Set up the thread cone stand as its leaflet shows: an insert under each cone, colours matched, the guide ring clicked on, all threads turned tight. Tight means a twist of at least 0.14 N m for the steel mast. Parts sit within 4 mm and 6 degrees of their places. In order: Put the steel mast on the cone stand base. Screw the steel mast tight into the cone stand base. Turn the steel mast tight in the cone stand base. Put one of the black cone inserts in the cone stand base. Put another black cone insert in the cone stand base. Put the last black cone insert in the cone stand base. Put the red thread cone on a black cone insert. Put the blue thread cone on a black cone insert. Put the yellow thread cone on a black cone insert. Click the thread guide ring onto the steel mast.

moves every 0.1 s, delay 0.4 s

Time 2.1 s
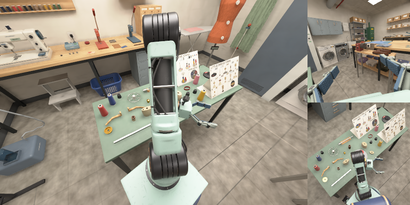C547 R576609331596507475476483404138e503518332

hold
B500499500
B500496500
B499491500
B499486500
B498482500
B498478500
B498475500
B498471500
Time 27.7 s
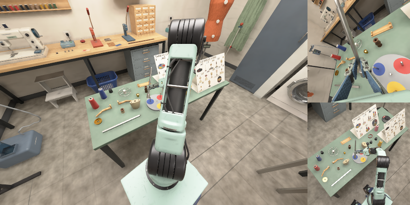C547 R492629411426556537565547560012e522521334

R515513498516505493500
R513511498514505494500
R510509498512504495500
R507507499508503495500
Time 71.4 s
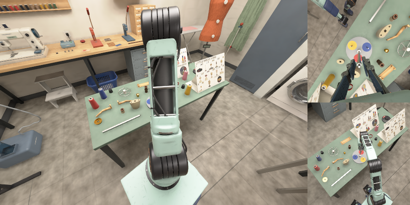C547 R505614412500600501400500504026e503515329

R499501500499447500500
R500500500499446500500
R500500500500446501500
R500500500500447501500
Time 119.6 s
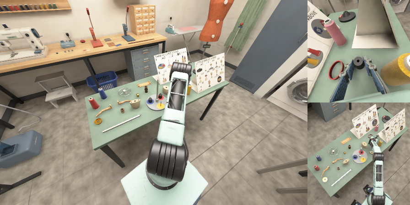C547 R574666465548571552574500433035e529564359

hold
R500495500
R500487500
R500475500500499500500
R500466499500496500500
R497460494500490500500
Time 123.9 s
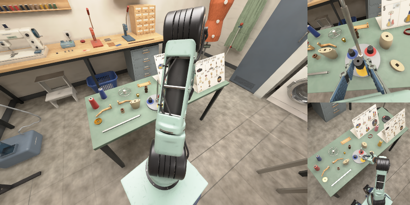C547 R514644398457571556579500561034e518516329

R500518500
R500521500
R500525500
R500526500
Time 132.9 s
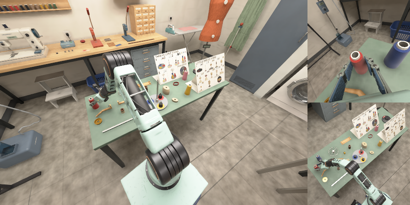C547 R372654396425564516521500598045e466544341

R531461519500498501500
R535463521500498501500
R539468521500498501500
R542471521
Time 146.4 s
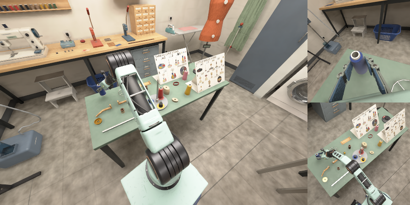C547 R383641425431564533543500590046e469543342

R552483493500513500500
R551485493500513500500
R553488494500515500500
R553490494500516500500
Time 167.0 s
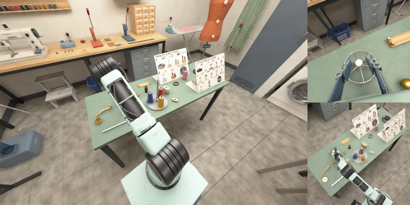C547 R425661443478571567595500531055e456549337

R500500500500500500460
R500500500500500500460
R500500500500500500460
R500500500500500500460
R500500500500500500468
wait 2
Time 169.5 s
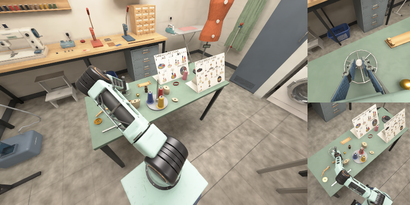C547 R425661443478571567595500531024e442557327

R501471500
R507465498499502500500
R516461494499503500500
R526460491499504500500
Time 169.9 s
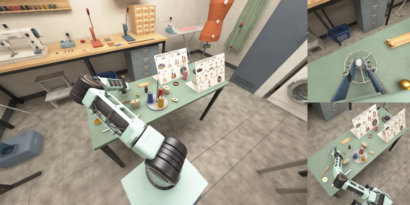C547 R425658442478571567595500531024e438560324

R531461489498504500500
R534462488498505499500
R535463487498505499500e514471482
R534464486499504500500e512474480
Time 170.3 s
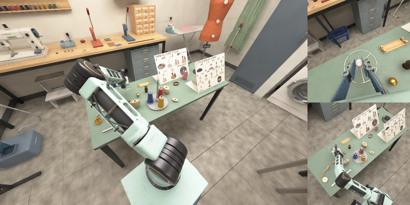C547 R429642441480571568596500528024e444546322

R534464484499504500500e513474478
R533466482499504499500
R534466480499504499500
R532466477499503500500
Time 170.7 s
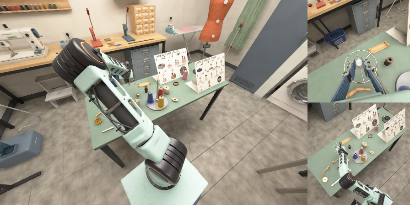C547 R446623435485572567598501521024e454527313

R532467475499502500500
R530469472500502500500
R528470470500502500500
R528472467
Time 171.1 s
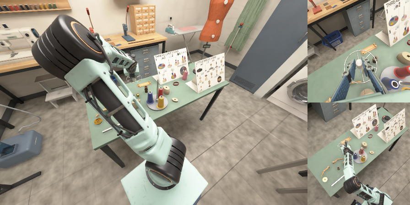C547 R460608426489573567599501516024e461516302

R527475466500501499500
R527478465501502500500e508493458
R527478463501502500500e494501457
R530480464501503500500e489505459
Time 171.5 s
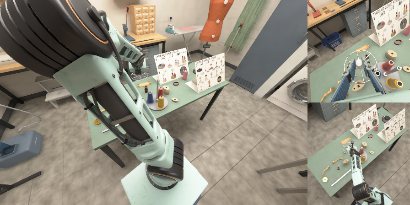C547 R472596415490573568599501514024e469508291

R536485466501505500500e484509466
R538496477500507500500e480511484
R536507490500509499500e486507501
R527516502500508499500e500499512
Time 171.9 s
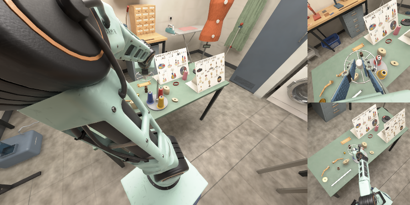C547 R484586399491572569599501511024e475504273

R513520509500505500500e514492517
R504518510
R500513508
R500507504
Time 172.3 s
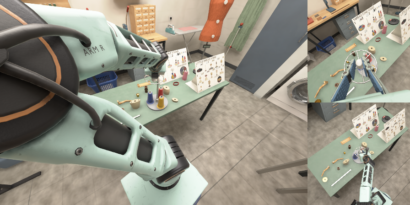C547 R500587391499571570600501501024e470506265

hold
hold
hold
hold
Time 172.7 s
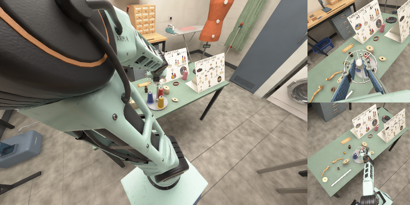C547 R501594395501571570600501498024e477503272

R501500505
R502500511
R504500519
R505500525
R506501527500500499500
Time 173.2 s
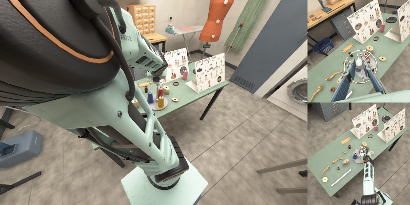C547 R502594395501571570600501498024e478502272

R505502524
R503503516
R502504509
R500504503
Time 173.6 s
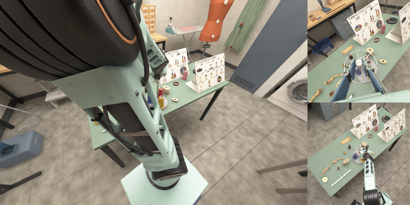C547 R503594403501571570600501498024e483501280

R499504500
R500505499
R501505500
R500506500
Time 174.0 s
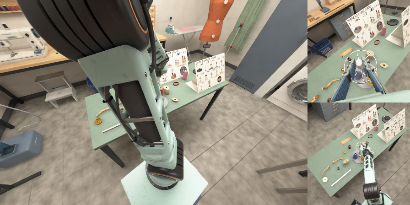C547 R505596411501571570600500498024e485501289

R500507499
hold
R500501500
hold
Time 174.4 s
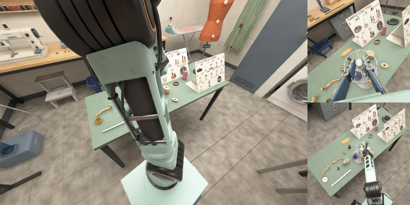C547 R505598411501571570600500498024e487501289

hold
R500503500
R500506500
R500508500
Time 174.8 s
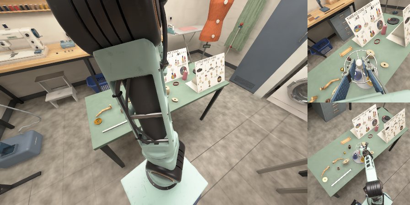C547 R505599410501571570600500498024e488501290

R500511500
R500514500
R500517500
R500517500497500500500
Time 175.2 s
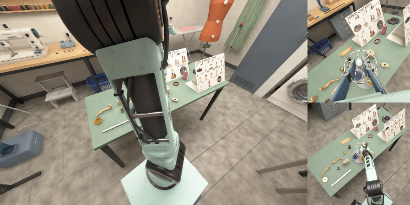C547 R505600411501571570600500498024e489501291

hold
hold
hold
R500509500e493502504
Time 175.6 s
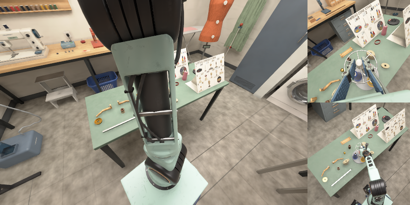C547 R505601412501569572600501498024e494500292

R500504500e493502500
R500500500e490502499
R500497500e490501499
Re494500499
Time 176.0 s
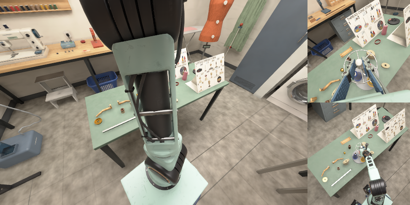C547 R505601411501570572600501498024e494500292

hold
hold
R500498500500500500522
R500500500
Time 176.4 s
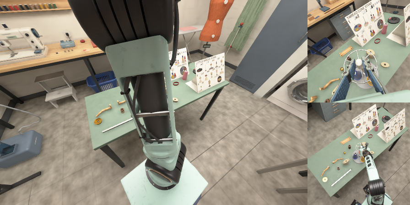C547 R505601410501572570600501498024e492500291

hold
hold
hold
R500498499
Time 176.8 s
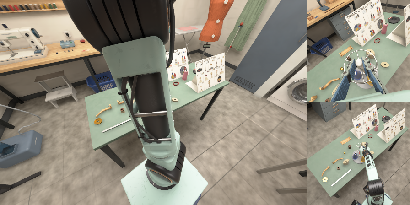C547 R505600411501572570600501498028e491500291

R500496499
R499492498
R500489497501500500540
R500486494501500500540
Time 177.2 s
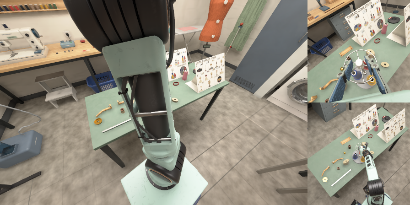C547 R505601411501572570600501498046e491500291

R500485490500501500540
R499483487499500500534
R499481485e483502477
R500480481e479505474
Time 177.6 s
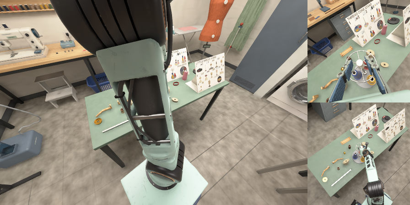C547 R505598410501571570600501498047e490500288

R500479478e473508472
R499479479e472510475
R500481482e476510479
R500487488e483508486
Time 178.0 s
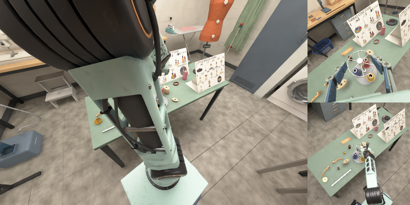C547 R505590404501572570600501498090e485500279

R500492492e489505492
R500496497500501500500e494502496
R500499499e498501499
hold
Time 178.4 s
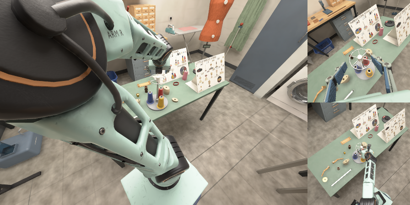C547 R504580395501571570600501498090e472505267

hold
hold
hold
hold
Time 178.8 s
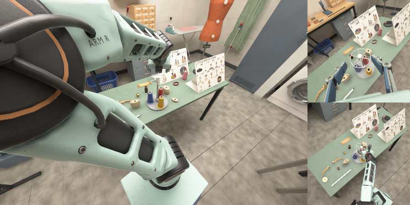C547 R504579393501572570600501497090e471506266

hold
hold
hold
hold
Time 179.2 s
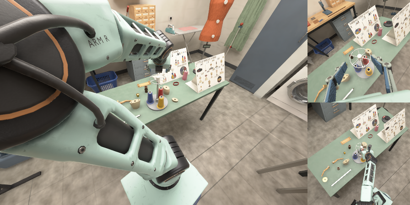C547 R504579393501572570600501497090e471506266

hold
hold
hold
hold
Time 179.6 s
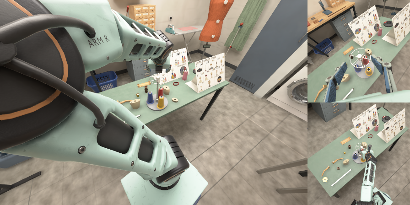C547 R504579393501572570600501497090e471506266

done
